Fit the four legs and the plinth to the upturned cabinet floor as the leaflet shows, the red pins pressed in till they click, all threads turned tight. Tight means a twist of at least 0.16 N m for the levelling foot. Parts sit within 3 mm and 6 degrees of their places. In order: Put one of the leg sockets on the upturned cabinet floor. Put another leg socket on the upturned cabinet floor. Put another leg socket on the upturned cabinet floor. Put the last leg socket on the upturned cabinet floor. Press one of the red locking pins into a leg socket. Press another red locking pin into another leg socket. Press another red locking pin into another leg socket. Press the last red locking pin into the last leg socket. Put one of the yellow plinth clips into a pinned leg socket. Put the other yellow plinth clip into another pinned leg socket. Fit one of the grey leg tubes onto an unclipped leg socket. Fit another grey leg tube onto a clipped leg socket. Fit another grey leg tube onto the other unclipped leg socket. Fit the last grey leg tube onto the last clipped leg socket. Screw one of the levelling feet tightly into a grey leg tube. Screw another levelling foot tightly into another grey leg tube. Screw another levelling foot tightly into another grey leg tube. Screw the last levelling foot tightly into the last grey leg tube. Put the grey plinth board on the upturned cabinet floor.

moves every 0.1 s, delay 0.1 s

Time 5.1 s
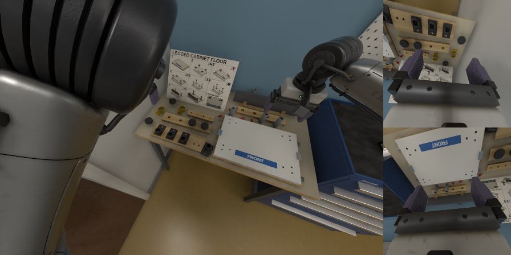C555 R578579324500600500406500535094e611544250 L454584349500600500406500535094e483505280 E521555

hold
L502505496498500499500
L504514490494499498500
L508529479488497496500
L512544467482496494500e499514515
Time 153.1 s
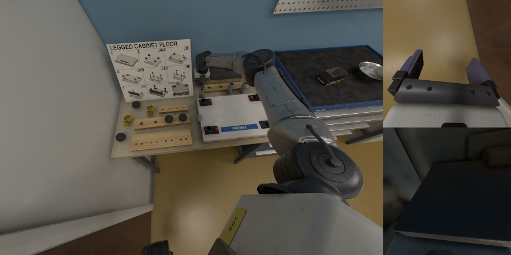C562 R506655410490599498598511517025e556578350 L455770145497584446408518534094e464654195 E449562

R500500500500500500497
hold
R500500500500500500497
hold
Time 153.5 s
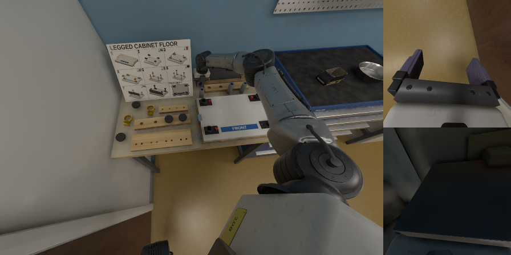C562 R506655410490599498598511517019e556578350 L455770145497584446408518534094e464654195 E449562

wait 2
R500499500
R500493500
R501485500
R503474498500499500500
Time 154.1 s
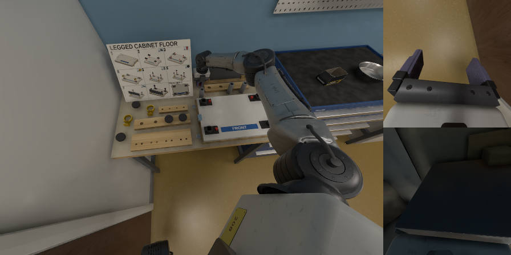C562 R506653410490599498598511517017e558576351 L455770145497584446408518534094e464654195 E449562

R507467493500497500500
R517471483500492499500
R529482471501487499500
R540492461501483499500
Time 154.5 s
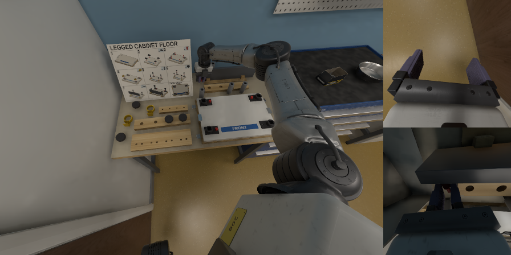C562 R510642407490600498597510523017e567570350 L454770145497584446408518534094e464654195 E449562

R545498455501480499500
R547501453501479499500
R547501453501479499500
R547500453501479499500
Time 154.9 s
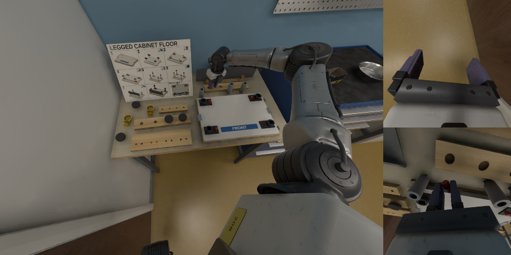C562 R528640389492600499587508548017e593568343 L455770145497584446408519533094e464654195 E449562

R547500453501479499500
R547501453501478498500e551508459
R547501453501478498500e549510455
R547501453501479499500e546508451
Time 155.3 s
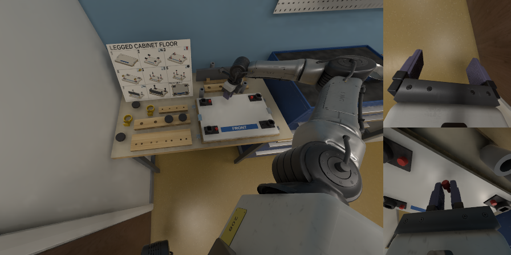C562 R548639369495600499568504573017e616570328 L455770145497584446408518533094e464654195 E449562

R546501454501480499500e542505448
R543502458501481499500e535502450
R535504465500484499500e527499457
R523508477500489499500e515498473
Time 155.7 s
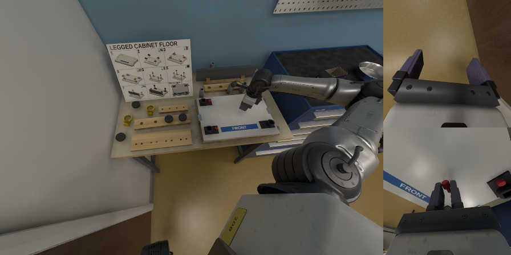C562 R569640348496600500541501591017e637573302 L455770144497584446408518533094e463654195 E449562

R512511488500494499500e507499487
R505508496
hold
hold
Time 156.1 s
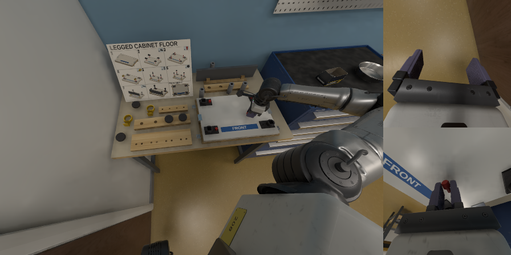C562 R574643344497600500534501594017e639572299 L455770145497584446408518534094e464654195 E449562

R500500500
hold
R500502500
R500504500
R500506500
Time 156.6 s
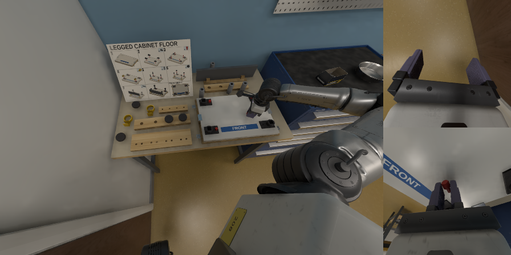C562 R574644344497600500534501594017e639572299 L455770145497584446408518534094e464654195 E449562

R500508500
R500508500
R500505500
R500502500
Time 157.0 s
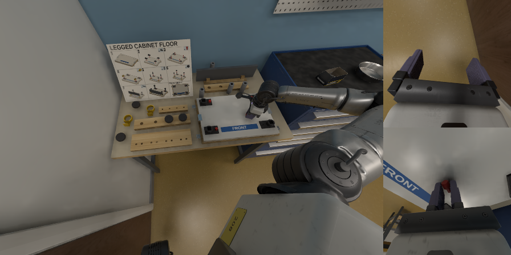C562 R574647344497600500534501594017e638572300 L455770145497584446408518534094e464654195 E449562

hold
hold
R500500500500500500507
hold
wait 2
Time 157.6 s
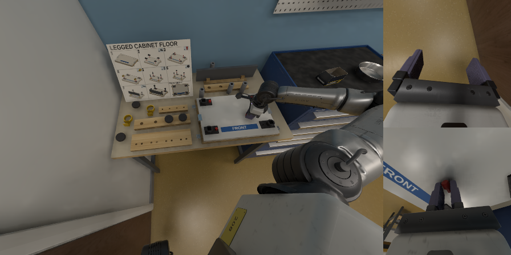C562 R574647344497600500534501594017e638572300 L455770145497584446408518534094e464654195 E449562

hold
hold
hold
hold
R500496500
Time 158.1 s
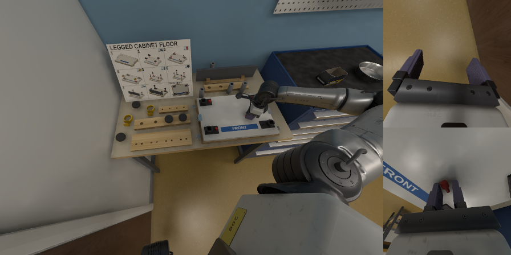C562 R574647344497600500534501594024e638572300 L455770145497584446408518534094e464654195 E449562

R500491500
R500486500
R499485500500499500500e502500496
R495490501500496499500e499502502
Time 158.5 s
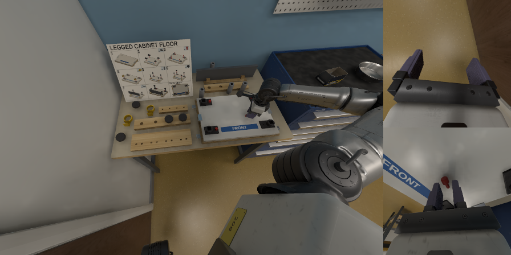C562 R574642344497600500534501594024e639572299 L455770145497584446408518534094e464654195 E449562

R490497502500492499500
R486500503500489499500
R487502503500489498500
R491504501500493498500
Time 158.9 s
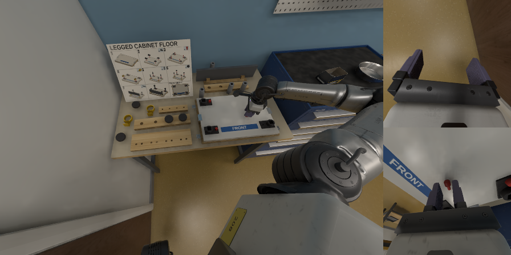C562 R569641345499600500522500597024e637572303 L455770145497584446408518534094e464654195 E449562

R496507500
R499511500500499500500
R500513500
R500511500
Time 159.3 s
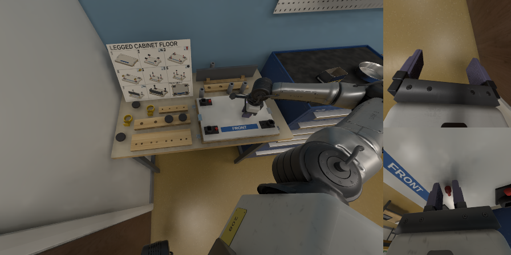C562 R568646345500600500518500598024e634571307 L455770145497584446408518534094e464654195 E449562

R500507500
R500504500
hold
hold
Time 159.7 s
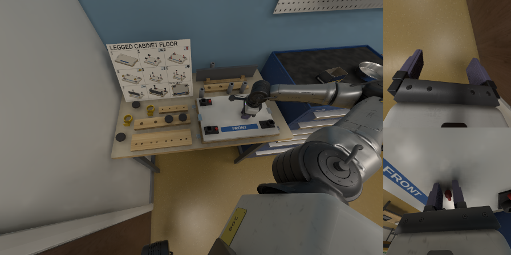C562 R568648345500600500518500598024e634571308 L455770145497584446408518534094e464654195 E449562

hold
R500500500500500500497
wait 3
R500499500500500500496
hold
R500500500500500500497
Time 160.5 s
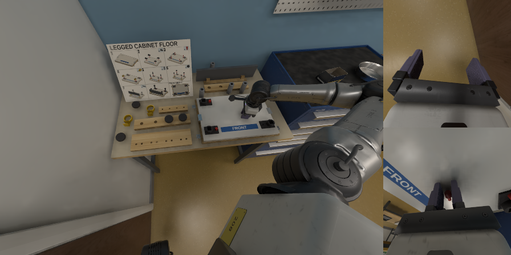C562 R568648345500600500518500598020e634571308 L455770145497584446408518534094e464654195 E449562

hold
R500500500500500500497
hold
hold
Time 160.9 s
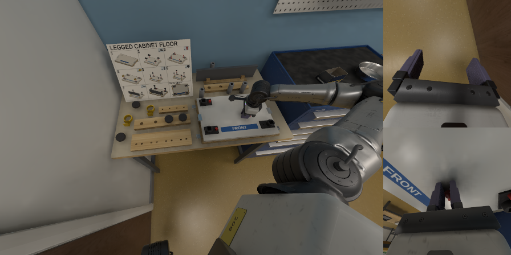C562 R568648345500600500518500598015e634571308 L455770145497584446408518534094e464654195 E449562

hold
R501497500
R501491500500500501500e504504493
R504484497500498505500
R509478492501495512500
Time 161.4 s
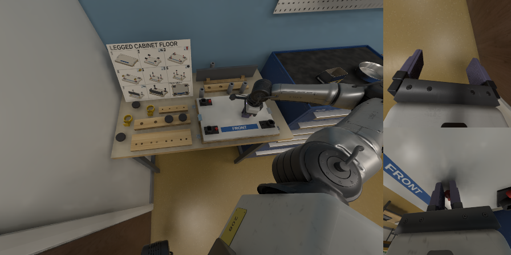C562 R568645345499600500517500599015e635572307 L455770145497584446408518534094e464654195 E449562

R516479485501492521500
R523486479501489530500e527515424
R527491476501487534500
R526494476501487534500e512514434
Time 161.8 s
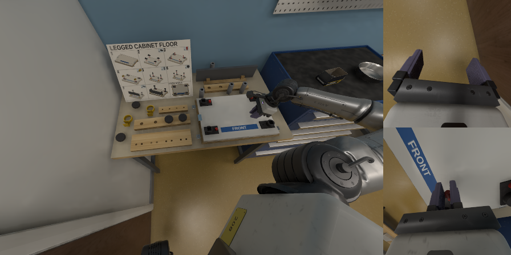C562 R576638338465594498504503600015e644575284 L455771145497584446408519534094e464654194 E449562

R521494481502489528500e505503458
R515495488502492520500e503497475
R508497494501495511500e501496491
R503499497
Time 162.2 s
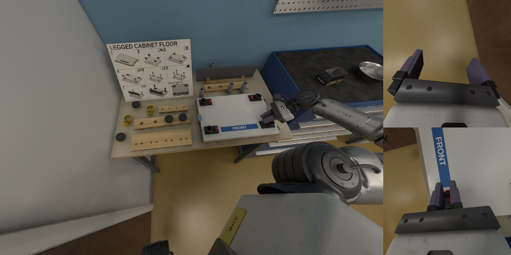C562 R584635331434575493489499599015e648577263 L455770145497584446408518534094e464654195 E449562

hold
hold
hold
R500502500e500498502
R501505500e500494505
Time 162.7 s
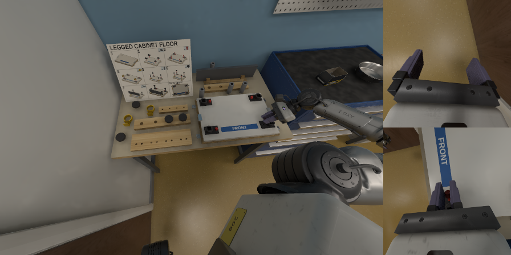C562 R584635330434574492488499599015e648577263 L455770145497584446408518534094e464654195 E449562

R502510501e500490509
R502512501e500488511
R502511500e500489509
R502507500e500492506
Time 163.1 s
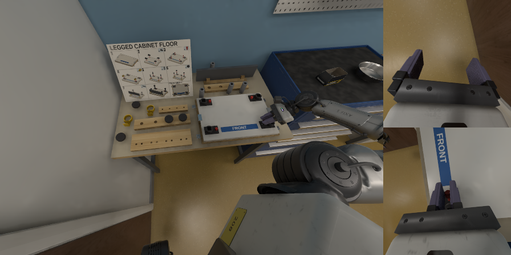C562 R585640330434574492488500599015e648572267 L455770145497584446408518534094e464654195 E449562

R505503500499500500500e500492504
R508501501e500493503
R508500501e500491503
R505499501e500490504
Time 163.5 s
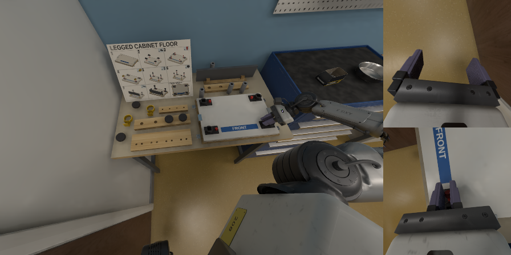C562 R587641331434574492488501599015e648569268 L455771145497584446408519533094e464654195 E449562

R505499501501500496500
R506499501502500491500
R505499501502500484500
R504500500502500478500
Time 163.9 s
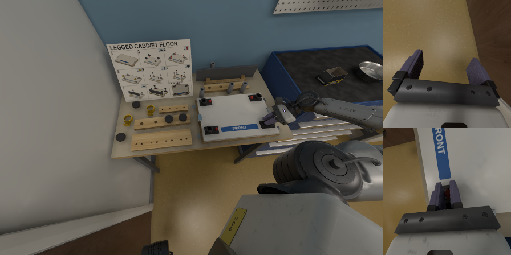C562 R589640331438578493488500599015e648564270 L455770145497584446408518534094e464654195 E449562

R503501500503500473500
R503502500503500470500e482455539
R503503500503500468500e480465541
R502503500504500470500
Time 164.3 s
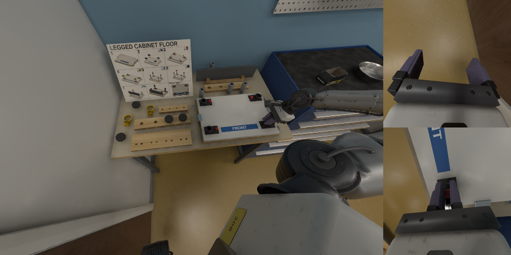C562 R590641331471596496488501599015e643546282 L455770145497584446408519534094e464654195 E449562

R499502501503500481500
R496500500
R493499499500501501500
R490499498500500505500
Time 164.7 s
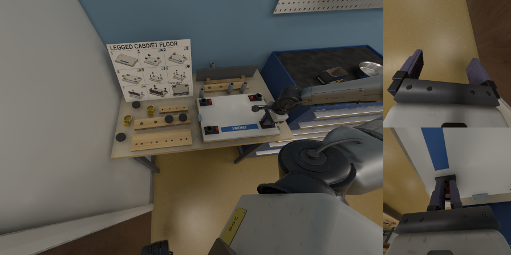C562 R590642331499600500488500599015e638540293 L454770145497584446408518534094e464654195 E449562

R492499498
R497499499500500502500
hold
hold
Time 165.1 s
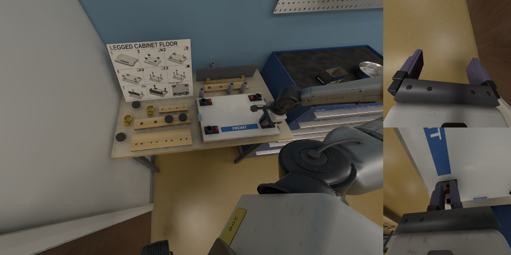C562 R587641330495600500488500599015e638541293 L455770145497584446408518534094e464654195 E449562

R500502500500500500493
R500503500500500500493
R500504500500500500493
R501504500
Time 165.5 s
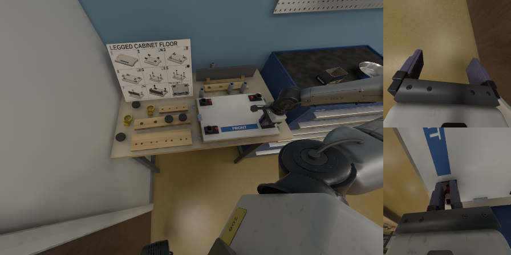C562 R587642330494600500488500599015e638541293 L455770145497584446408518534094e464654195 E449562

R500503500
R500502500
R500503500
R500504500
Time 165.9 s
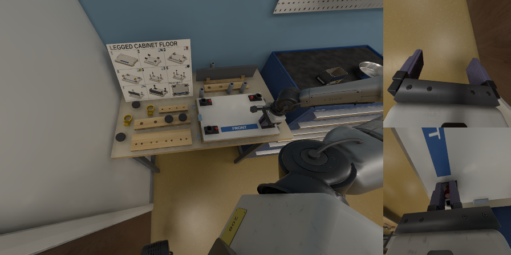C562 R587643330495600500488500599014e638542294 L455770145497584446408518534094e464654195 E449562

R500503500
R500504500
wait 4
R500503499
R500503500
R500502501
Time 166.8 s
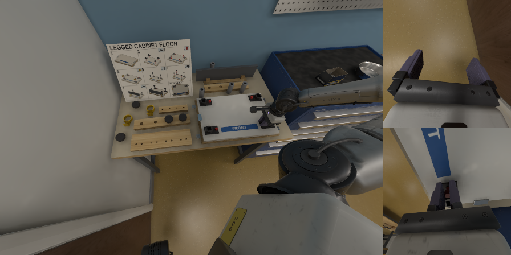C562 R587644330495600500488500599014e638542294 L455770145497584446408518534094e464654195 E449562

hold
R501503500
R501503499
R501502498
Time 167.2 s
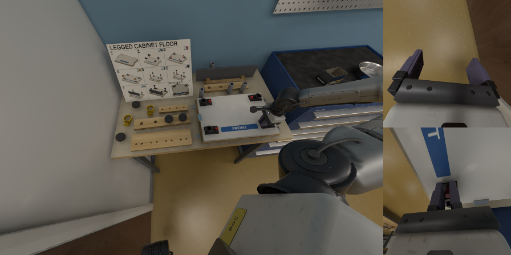C562 R587644330495600500488500599014e638542294 L455770145497584446408518534094e464654195 E449562

R500502498
hold
R500502498
R500501499
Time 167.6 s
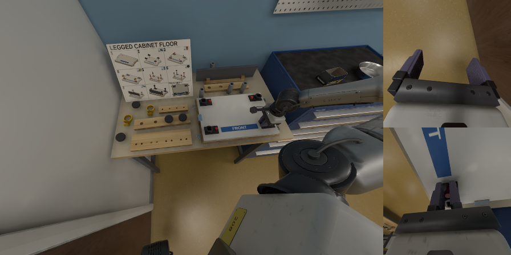C562 R587644330495600500488500599014e638542294 L455770145497584446408519534094e464654195 E449562

R500502500
R500503500
R500503500
R500503499500500501500
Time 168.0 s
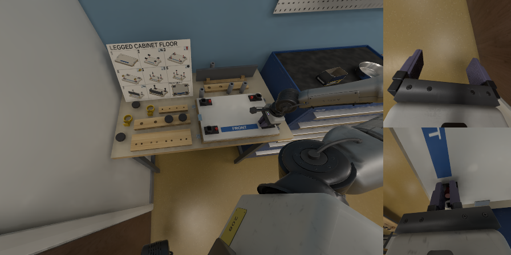C562 R587645330494600500488499599014e637542295 L455770145497584446408518534094e464654195 E449562

hold
R500503499500499501500
hold
R500503500501500500500
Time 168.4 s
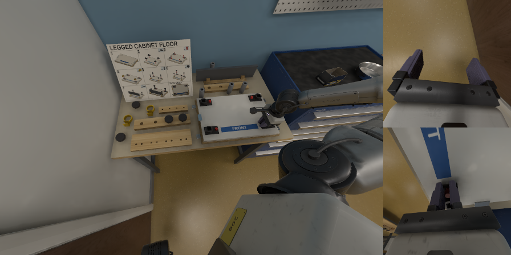C562 R587645330493600500487499599014e638543295 L455770145497584446408518534094e464654195 E449562

hold
R500503500501500501500
hold
R500503500
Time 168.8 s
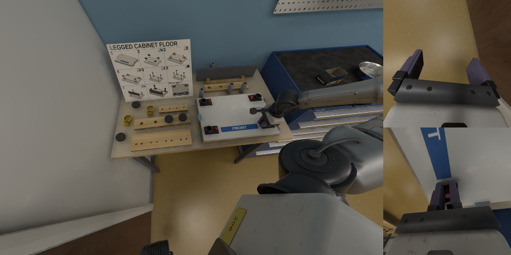C562 R587646330493600501487498599014e638543295 L455770145497584446408518534094e464654195 E449562

R500504500
R499504500501500501500
hold
hold
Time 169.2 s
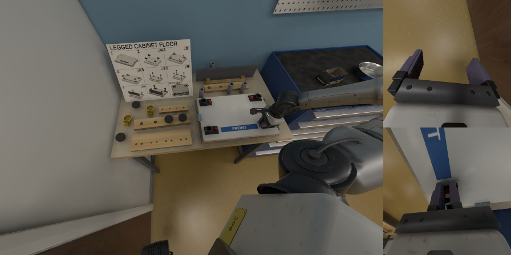C562 R587646330492600502487497599014e638543294 L455770145497584446408519534094e464654195 E449562

R499500500500500500500
hold
hold
hold
hold
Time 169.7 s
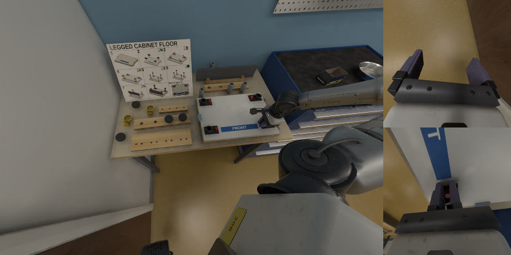C562 R587646330492600502487497599014e638543294 L455770145497584446408519534094e463654195 E449562

R500500500 L500500500
R500500500499500500500
R500500500498500499500
R499500500498500498500
hold
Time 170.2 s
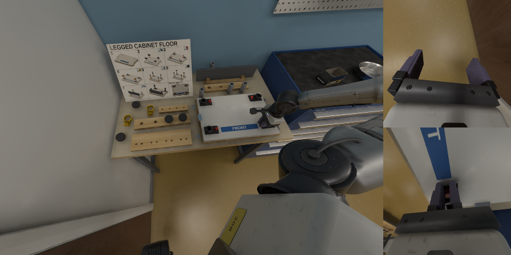C562 R587646330494600500487499599014e637543295 L455770145497584446408518534094e464654195 E449562

R499500500499500499500
hold
hold
hold
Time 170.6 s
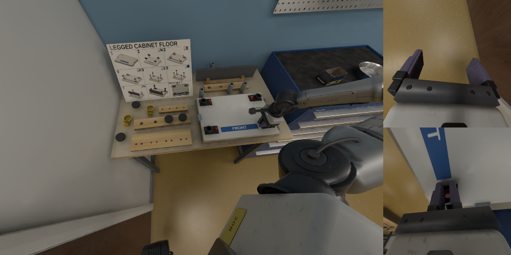C562 R587646330495600500487500599014e637543296 L455770145497584446408519534094e464654195 E449562

R500502500
R500504500
R500506500
R500508500
R500509500
R500509500
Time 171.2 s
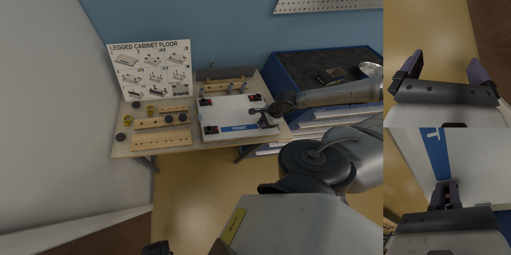C562 R587647330495600500487500599014e637543297 L455770145497584446408519534094e464654195 E449562

R499510500
R500512500
hold
R499501499500500500500
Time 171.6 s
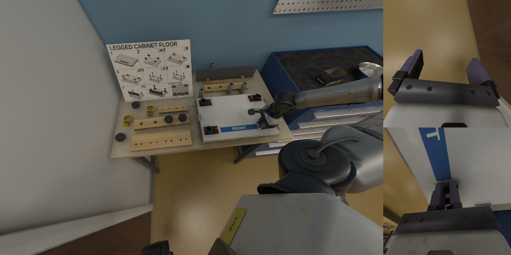C562 R587647330496600499487500599014e636544297 L455771145498584446408519534094e464654194 E449562

R499501499500500501500
hold
hold
hold
